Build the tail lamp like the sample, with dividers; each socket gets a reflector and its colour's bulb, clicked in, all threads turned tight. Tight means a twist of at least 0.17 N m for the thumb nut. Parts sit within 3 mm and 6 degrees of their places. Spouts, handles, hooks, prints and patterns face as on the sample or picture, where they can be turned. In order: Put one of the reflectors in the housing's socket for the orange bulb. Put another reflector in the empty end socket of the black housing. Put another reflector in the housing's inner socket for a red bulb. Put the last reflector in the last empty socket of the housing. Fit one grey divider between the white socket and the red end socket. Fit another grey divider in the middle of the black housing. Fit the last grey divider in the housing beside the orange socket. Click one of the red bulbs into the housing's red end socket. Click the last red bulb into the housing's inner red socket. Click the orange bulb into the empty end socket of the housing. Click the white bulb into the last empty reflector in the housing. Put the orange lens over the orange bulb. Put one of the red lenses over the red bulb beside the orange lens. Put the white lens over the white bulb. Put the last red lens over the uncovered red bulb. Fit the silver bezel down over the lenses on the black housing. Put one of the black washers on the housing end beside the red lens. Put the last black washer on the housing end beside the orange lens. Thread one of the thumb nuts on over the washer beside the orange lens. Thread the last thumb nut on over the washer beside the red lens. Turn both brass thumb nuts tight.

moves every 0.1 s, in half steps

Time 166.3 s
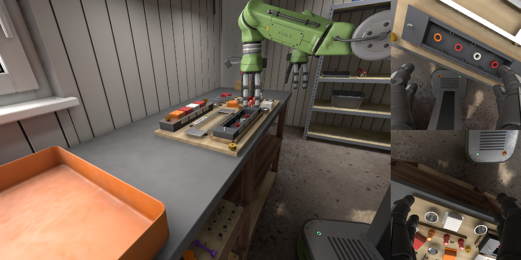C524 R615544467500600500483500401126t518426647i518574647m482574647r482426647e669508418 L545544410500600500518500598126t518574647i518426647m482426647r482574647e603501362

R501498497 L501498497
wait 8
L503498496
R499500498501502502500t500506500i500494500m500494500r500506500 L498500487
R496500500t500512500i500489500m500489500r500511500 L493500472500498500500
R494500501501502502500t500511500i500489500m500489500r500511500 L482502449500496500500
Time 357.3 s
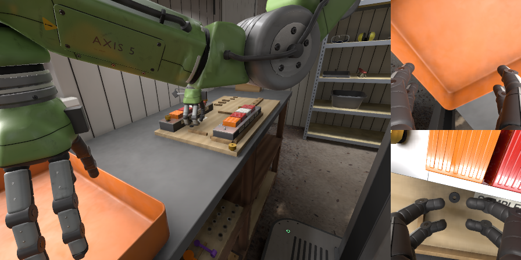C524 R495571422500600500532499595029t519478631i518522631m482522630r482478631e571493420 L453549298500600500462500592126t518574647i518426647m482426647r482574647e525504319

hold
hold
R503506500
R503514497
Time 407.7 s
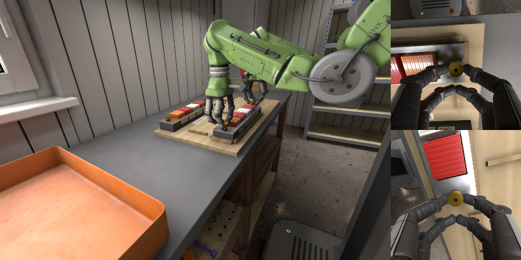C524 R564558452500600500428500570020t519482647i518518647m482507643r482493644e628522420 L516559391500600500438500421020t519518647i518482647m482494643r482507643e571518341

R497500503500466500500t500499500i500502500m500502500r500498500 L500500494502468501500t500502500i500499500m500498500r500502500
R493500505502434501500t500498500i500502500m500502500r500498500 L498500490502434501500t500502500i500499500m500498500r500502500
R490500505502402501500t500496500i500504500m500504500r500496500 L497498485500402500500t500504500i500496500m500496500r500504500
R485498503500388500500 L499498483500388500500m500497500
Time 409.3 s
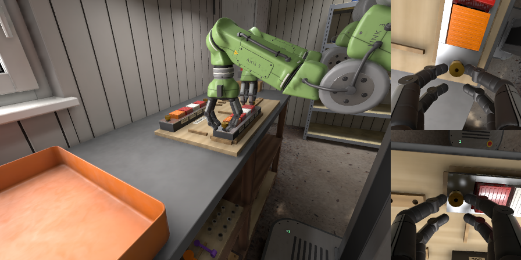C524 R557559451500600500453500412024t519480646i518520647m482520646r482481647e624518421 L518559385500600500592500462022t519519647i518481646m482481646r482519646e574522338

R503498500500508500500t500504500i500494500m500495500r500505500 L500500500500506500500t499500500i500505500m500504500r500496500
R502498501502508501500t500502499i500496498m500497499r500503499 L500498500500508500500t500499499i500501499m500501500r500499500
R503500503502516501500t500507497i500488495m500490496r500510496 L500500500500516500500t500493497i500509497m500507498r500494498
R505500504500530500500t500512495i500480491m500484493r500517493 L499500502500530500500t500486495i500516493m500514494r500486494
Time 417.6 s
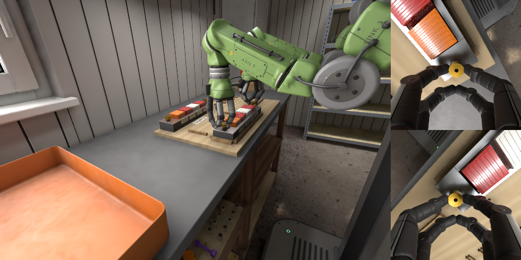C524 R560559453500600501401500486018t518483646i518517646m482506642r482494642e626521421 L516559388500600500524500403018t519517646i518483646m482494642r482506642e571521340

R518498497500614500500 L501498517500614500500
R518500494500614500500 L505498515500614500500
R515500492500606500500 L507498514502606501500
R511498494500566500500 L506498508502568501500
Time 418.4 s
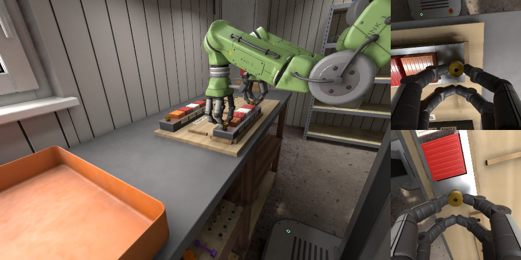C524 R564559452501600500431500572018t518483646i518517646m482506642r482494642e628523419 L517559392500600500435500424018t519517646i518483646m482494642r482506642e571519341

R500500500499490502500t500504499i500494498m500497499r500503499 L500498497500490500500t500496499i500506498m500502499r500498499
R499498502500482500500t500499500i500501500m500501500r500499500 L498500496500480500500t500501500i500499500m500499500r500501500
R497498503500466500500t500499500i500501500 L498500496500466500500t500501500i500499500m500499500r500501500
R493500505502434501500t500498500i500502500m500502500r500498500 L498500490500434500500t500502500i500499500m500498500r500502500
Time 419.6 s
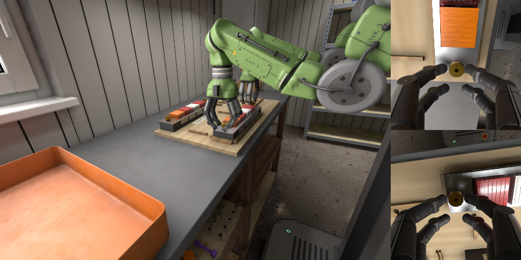C524 R557558451500600500444500417027t518479647i518521647m482519646r482481646e624519421 L518559385500600500588500453028t519522647i518478647m482481646r482519646e574522338

R498500496502476501500 L504498498500476500500
R501498498r500498500
R503498500 L501500498
R503498500500502500500t500503500i500497500m500498500r500503500 Lt500496500i500503500m500502500r500498500
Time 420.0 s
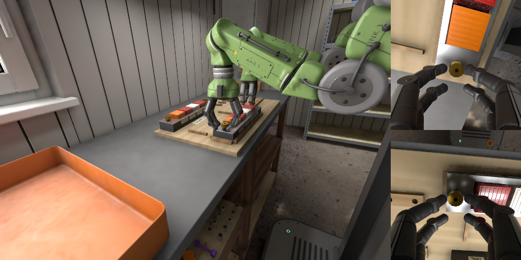C524 R557559451500600500454500411027t518479647i518521647m482521646r482479646e624519421 L518559385500600499593500463028t519522647i518478647m482479646r482521646e574523338

R503500500500504500500t500505500i500495500m500495500r500505500 L501498498500504500500t500494500i500505500m500504500r500496500
R503500500500506500500t500505500i500495500 L500498500500506500500t500494500i500505500
R502498501500508500500t501500500i500499500m500495500r500505500 L500500500500506500500t500499500i500505500m500504501r500496501
R502498501500510500500t500504499i500494498m500496499r500504499 L500500500500508500500t500496498i500504498m500502499r500498499
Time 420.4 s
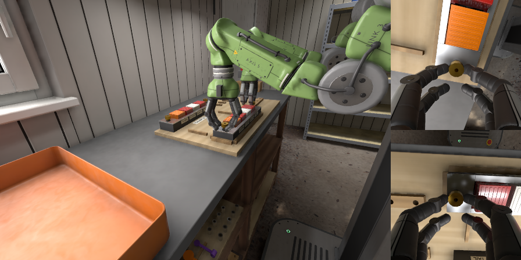C524 R557558451500600500450500413022t518482647i518519647m482516646r482483646e624519421 L518559385500600499592500460021t519519648i518482647m482483646r482517646e574522338

R503500500500516500500t500510496i500485494m500489495r500511495 L500500500500516500500t500490496i500512495m500510496r500490496
R504500501500528500500t500515494i500478491m500483492r500517492 L499500502500530500500t500484494i500519492m500517492r500483492
R508498507499562502500t500515493i500478490m500484492r500516492 L493498505500564500500t500483493i500521491m500517492r500483492
R513498509499596502500t500516494i500477491m500489496 L489498509500596500500i500522491m500512495r500488495
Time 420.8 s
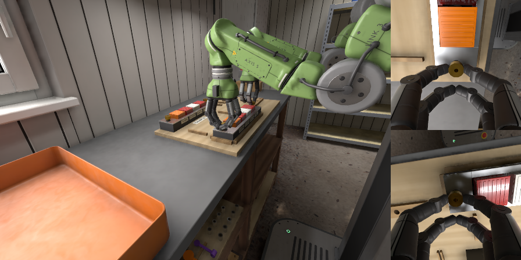C524 R558559452500600500429500430018t518483646i518517646m482506642r482494642e624520421 L517559385500600499577500436018t519517647i518483646m482494642r482506642e573522339

R518498507500612500500i500478491r500509496 L491498513500610500500
R517498504500614500500 L494498516501614498500r500492497
R518498500500616500500 L497498516501616498500
R518498497500614500500 L501498517502614501500
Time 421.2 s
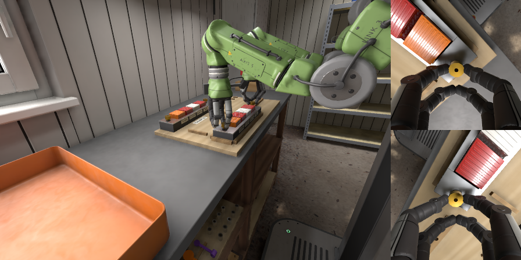C524 R561559453500600500400500508018t518483647i518517646m482505643r482494642e626522420 L516559389501600499503499400018t519517647i518483646m482494642r482506642e571520341

R518500494500614500500 L505498515502614501500
R515500492500608500500i500479491m500493496r500509496 L507498514500606500500e502486501
R510498495500568500500 L506500508500566500500e500488500
R504498498t500514494i500480492m500493497r500508497 L503498503500524500500
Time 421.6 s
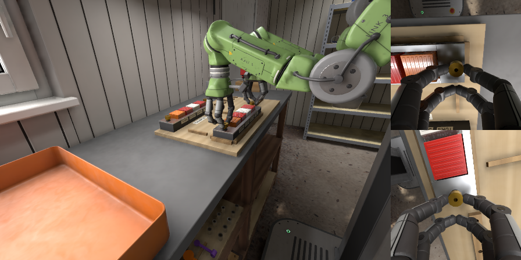C524 R564559452500600500430500571018t518483647i518517646m482505642r482494642e629523419 L517559392500600500437500422018t519517646i518483646m482494642r482506642e571518341

Rm500493497
hold
Rt500511496i500485495m500495498r500506498 Lt499488495i500517493m500506497r500493497
R502498501500496500500t500504499i500495499m500498499r500502499 L501498498500496500500t500496499i500506498m500502499r500498499
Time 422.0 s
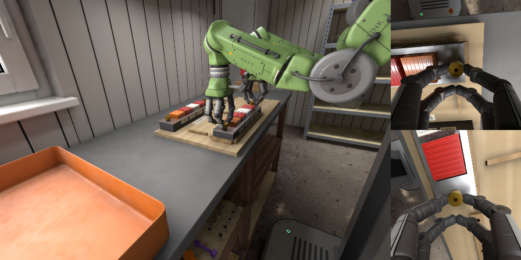C524 R564559452500600500430500572019t518483647i518517647m482506643r482494643e629523419 L517559392500600500436500423018t519517646i518483646m482494642r482506642e571518341

R500500500500490500500t500499500i500501500m500501500r500499500 L500498497500490500500t500501500i500499500m500499500r500501500
R499500502500480500500t500499500i500501500m500501500r500499500 L498498496500480500500t500501500i500499500m500499500
R497500503500468500500t500499500i500502500m500502500r500498500 L498500496500468500500t500502500i500499500m500498500r500502500
R493500505500434500500t500498500i500502500m500502500r500498500 L498500490500434500500t500502500i500498500m500498500r500502500
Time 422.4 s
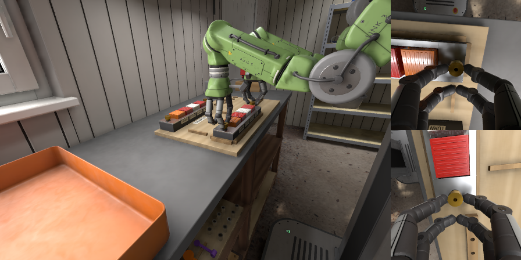C524 R563559453500600500417500556023t518480647i518520647m482508643r482492643e628522420 L516559391500600500453500412023t519520647i518481647m482492642r482508642e571518341

R488498505500402500500t500496500i500504500m500504500r500496500 L497500485500402500500t500503499i500497499m500497500r500503500
R485498503500388500500t500497499m500503500 L500498482500388500500r500503500
R486500498500386500500t500499499i500501499m500507501r500493501 L503498481500386500500t500501500i500499500m500493502r500507502
R485500495500386500500m500509503r500492503 L507500482500386500500m500491503r500509503
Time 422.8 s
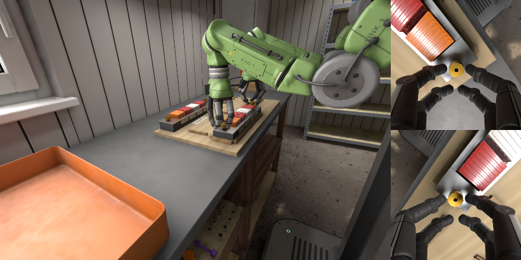C524 R560559453500600500403500476029t518478646i518522647m482513644r482487644e625521421 L516559387500600500534500406028t519522646i518478646m482487643r482513643e571520340

R485498493500386500500i500499500m500509503r500492503 L510500482500386500500m500491503r500509503
R488498490500386500500r500494502 L515500486500386500500m500493502
R490498487499394502500m500504501r500496501 L515498489499394502500r500504501
R495498490499432502500 L510498495499434502500
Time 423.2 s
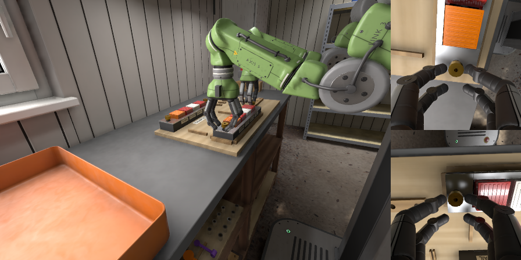C524 R557559451500600499449499414028t518478646i518522647m482521646r482480646e624519421 L518559385500600500591500459027t519522647i518478647m482480646r482520646e574522338

L504500498500476500500m500499501r500502501
Lm500499501
R500498500502500501500r500499500
hold
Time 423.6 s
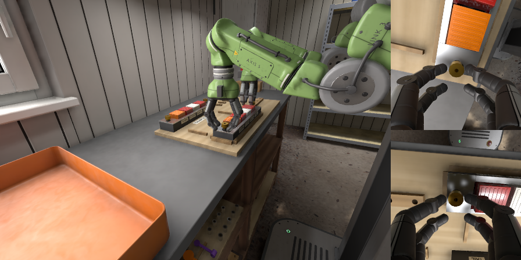C524 R557559451500600500453500412028t518478646i518522647m482521646r482479646e624519421 L518559385500600500593500463027t519522647i518478646m482478647r482522647e574522338

hold
R503500500500504500500t500502500i500497500m500498500r500502500 L501498498500504500500t500497500i500503500m500503500r500497500
R503500500500506500500t500504500i500495500m500496500r500504500 L501498498500506500500t500495500i500505500m500505500r500495500
R503498500500508500500t500504500i500494500r500504500 L501498498500508500500t500495500m500505500r500495500
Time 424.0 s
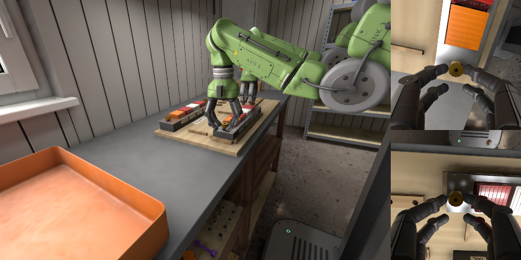C524 R557559451500600500451500413023t518480646i518519647m482519646r482481646e624519421 L518559385500600500592500460022t519519647i518481647m482481647r482519647e574522338

R503498500500510500500t500504500i500499499m500496500r500504500 L500500500500508500500t500499500i500505500m500505500r500495500
R504500501500516500500t501500500i500497499m500499500r500501500 L499500502500516500500t500496498i500506498m500505498r500496498
R506500502500528500500t500505498i500489496m500492497r500507497 L497500503500530500500t500490496i500513495m500512495r500489495
R509500505500562500500t500511496i500481493m500485494r500515494 L495500506500564500500t500484493i500520491m500518491r500482491
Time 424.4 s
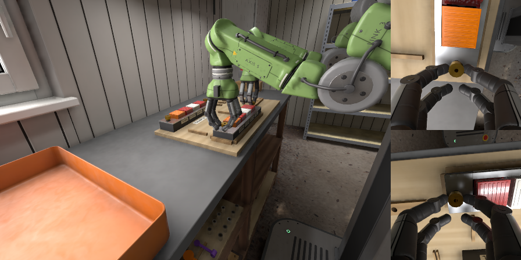C524 R557559451500600500435500424020t518482646i518518647m482514645r482486645e624519421 L518559385500600500582500443019t519518646i518483646m482490644r482511644e573522338

R513498509500596500500t500515494i500476490m500481491r500519491 L492498509500596500500t500486495i500517493m500513495r500487495
R516498509500612500500i500478490m500487494r500514494 L492498512500610500500t499489495i500515494m500504498r500495498
R518500507500614500500t500515494i500476490m500491496r500510496 L494498516500614500500t499488495i500517493m500505498r500495498
R520498501500614500500i500477490 L498498517502616501500t500486495i500519492m500507497r500493497
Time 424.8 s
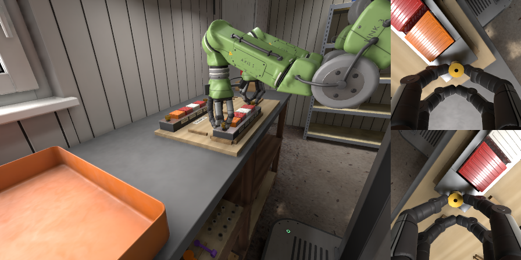C524 R560559453500600500400500496018t518483646i518517646m482506642r482494642e626521421 L516559388500600499514499401018t518518646i518483646m482494642r482506642e571520340

R520498499500616500500 L501498517503616500500t500485494i500520491m500508496r500492496
R518500494500614500500 L505498515500614500500
R518500492500606500500 L508498512500606500500m500508496
R511498494500566500500 L506498508500566500500
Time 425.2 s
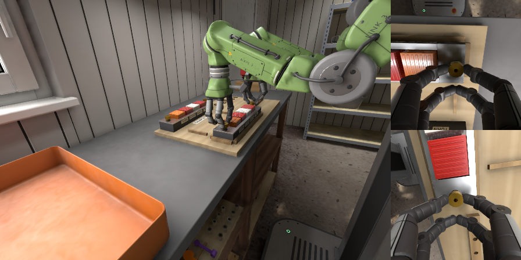C524 R564559452500600500428500569018t518483646i518517646m482506642r482495642e629522419 L516559391500600500439500421018t519517646i518483646m482494642r482506642e571518341

R505498497500524500500
R503498500
L501498498500500500500
hold
hold
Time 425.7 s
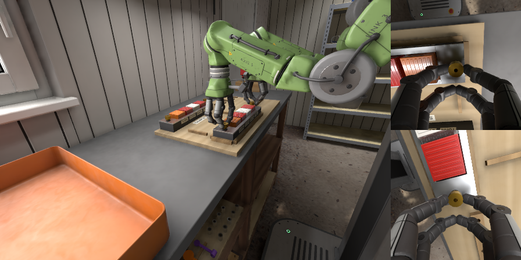C524 R564559452500600500431500573018t518483646i518517646m482506642r482495642e629523419 L517559392500600500436500423018t519517646i518483646m482494642r482506642e571518341

R502498501500494500500t500511496i500482493m500493497r500507497 L501498498500496500500t500489496i500516494m500506497r500494497
R502498501500488500500t500504499i500494498m500498499r500502499 L501498498500490500500t500496499i500505498m500502499r500498499
R500500503500480500500t500499500i500501500m500501500r500499500 L500498497500480500500t500501500i500499500m500499500r500501500
R497500503500466500500t500499500i500501500m500501500r500499500 L500498494500468500500t500501500i500499500m500499500r500501500
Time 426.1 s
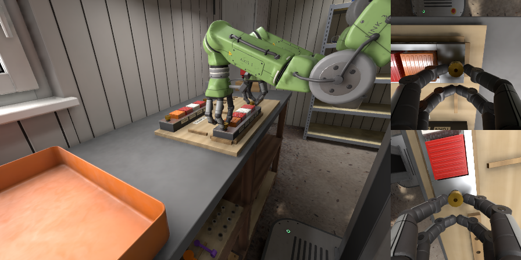C524 R564559452500600500424500565021t518481647i518519647m482507642r482493642e628522419 L516559391500600500445500417022t519518647i518481646m482493642r482507642e571518341

R493498505500432500500t500498500i500501500m500502500r500498500 L498498490500436500500t500502500i500499500m500498500r500502500
R489500506500400500500t500498500i500502500m500502500r500498500 L496498486500402500500t500502500i500499500m500498500r500502500
R486500504500388500500t500497500i500502500m500503500r500497500 L499500483500388500500t500503500i500498500m500497500r500503500
R484498500500386500500t500499500m500502500r500498500 L503500481500386500500i500499500m500498500r500502500
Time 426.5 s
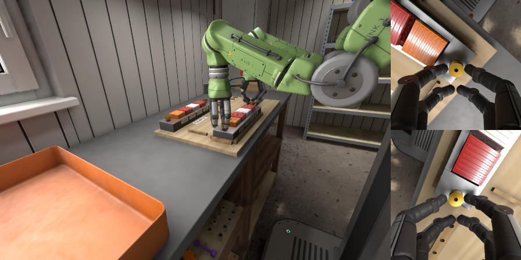C524 R561559453500600500400500497026t518479647i518521647m482510642r482491642e626521421 L516559388500600500514500401026t519521647i518479647m482491642r482510642e571520341

R484498494500386500500t500501500 L507498482500386500500t500501500m500493502r500506502
R485498490500386500500t500501500m500507502r500493502 L510498482500386500500m500491503r500508503
R488498490500386500500m500509503r500491503 L515500486500386500500m500491503r500509503
R492498488500392500500t500499500m500509503r500490503 L515500489500394500500i500499500m500493502r500507502
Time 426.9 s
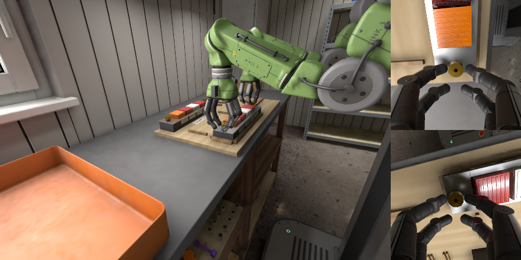C524 R557559452500600500437500423026t518479647i518521647m482517645r482484645e624520421 L518559385500600501584500445027t519522647i518479647m482482645r482518645e573522339

R495498490499434502500m500506502r500493502 L510498495500434500500r500505502
R498500496499478502500 L504498498500476500500m500497501
Rm500502501r500498501
R502498501502500501500
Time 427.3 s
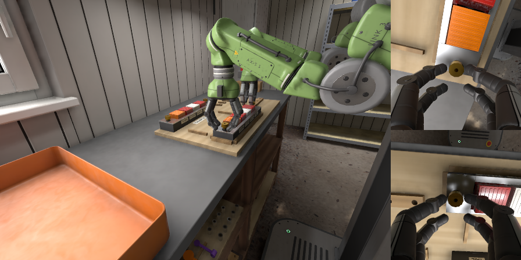C524 R557559451500600500453499412027t518479647i518521647m482521646r482479646e624519421 L518559385500600501593500463028t519522647i518478647m482479646r482521647e574522338

R503498500
R503500497500500500500
Rt500503500i500496500m500498500r500502500 Lt500497500i500503500m500502500r500497500
R501498498500504500500t500505500i500494500m500495500r500505500 L501500498500504500500t500495500i500505500m500504500r500495500
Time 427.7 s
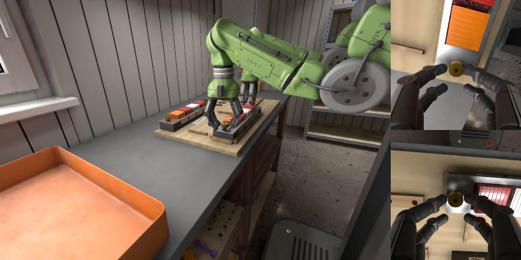C524 R557559451500600500453500412024t518480647i518520647m482521646r482479646e624519421 L518559385500600501593500462025t519520647i518479647m482479646r482520647e574522338

R502498501500506500500t500505500 L501500498500506500500t500495500r500495500
R502498501500506500500t500501500i500499499m500495500r500505500 L500500500500506500500t500495500i500505500m500504500r500495500
R503500500500508500500t500503499i500493498m500497499r500503499 L500500500500508500500t500498499i500502499m500501499r500498499
R502500501500516500500t500509497i500485494m500490496r500510496 L500498500500516500500t500493497i500510496m500508497r500492496
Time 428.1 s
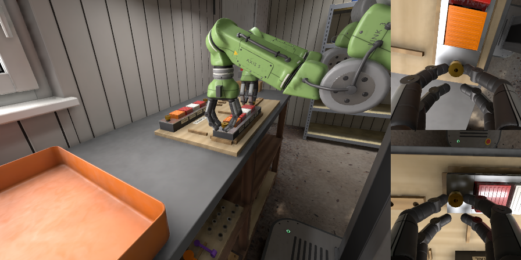C524 R557559451500600500447500415021t518481647i518518647m482515646r482485646e624519421 L518559385500600500590500456021t519518647i518481647m482483646r482515646e574522338

R503498503500530500500t500515494i500477491m500483492r500517492 L497500500500530500500t500488495i500518493m500515494r500485493
R508498507500564500500t500516493i500477490m500483492r500517492 L493500505499564502500t500485494i500523490m500519492r500482492
R513498509500596500500t500517493i500476490m500488495r500512495 L491498511499596502500i500522491m500513494
R516498509500610500500 L491498513500610500500t500485494i500522491m500510496
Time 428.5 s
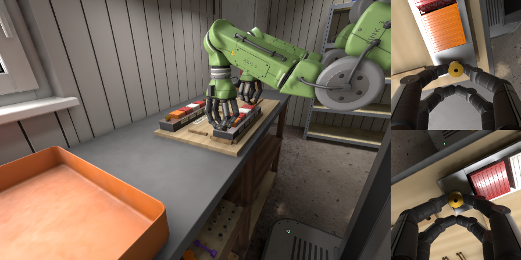C524 R559559452500600500411500455018t518483646i518517647m482506642r482494642e625520421 L516559386500600500554500416018t519517646i518483646m482494642r482505642e573521339

R519498506500614500500 L494498516500614500500
R519498503500614500500 L498498517500614500500
R517500499501614498500 L503498515500614500500
R518500494500616500500 L505500515500616500500
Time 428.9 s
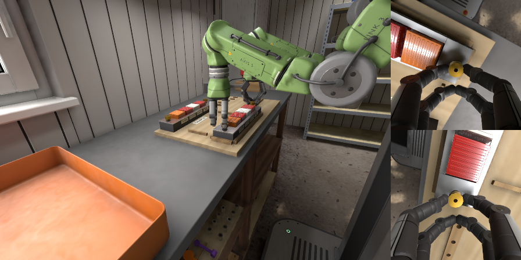C524 R562559453500600500408500539018t518483647i518517647m482506642r482494642e627522420 L516559390500600499471500404018t519517646i518483646m482494642r482505642e571519341

R518498492500606500500 L508500515500606500500
R511500494500566500500t500515494i500477490m500492496r500508496 L506498508500566500500
hold
L501500498502504501500
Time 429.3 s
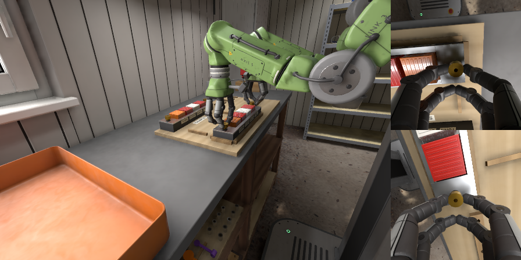C524 R564559452500600500430499572018t518483647i518517647m482506642r482494642e629523419 L517559392500600499436500423018t519517646i518483646m482494642r482505642e571518342

R503498500500500500500i500478491m500493497r500507497
L501498498
Rt500514495
Rt500511496i500483494m500495498r500505498 L501500498500498500500t500488496i500517494m500507497r500493497
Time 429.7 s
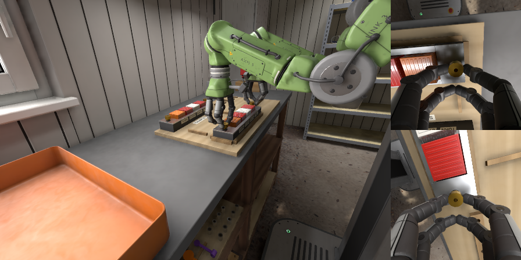C524 R564559452500600500431500572018t519483647i518517647m482506643r482494643e629523419 L517559392500600500436500424018t519517646i518483646m482494642r482505642e571518341

R503500500500496500500t500504499i500494498m500498499r500502499 L501500498500496500500t500496499i500506498m500502499r500498499
R502500501500490500500t500499500i500501500m500501500r500499500 L501498498500492500500t500501500i500499500m500499500r500501500
R499500502500480500500i500501500m500501500r500499500 L500500497500480500500t500501500i500499500m500499500r500501500
R497500503500466500500t500498500i500502500m500502500r500498500 L500500494500466500500t500502500i500498500m500498500r500502500
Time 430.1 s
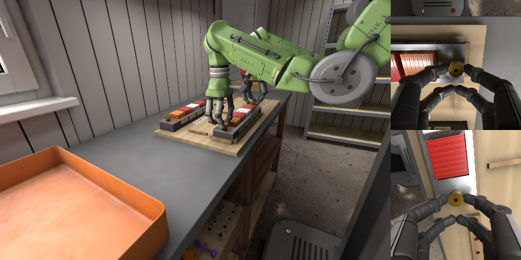C524 R564559452500600500423500564022t519481647i518519647m482507643r482492643e629523419 L516559391500600500445500417022t519519647i518481647m482492643r482507642e571518341

R493498505500434500500t500498500i500502500m500502500r500498500 L498498490500434500500t500502500i500498500m500498500r500502500
R488498505500404500500t500496500i500504500m500504500r500496500 L497498485500404500500t500503500i500497500m500497500r500503500
R485498503500390500500t500498499 L499498483500390500500
R486498498500386500500m500507502r500493502 L503500481500386500500i500499499m500494501r500506501
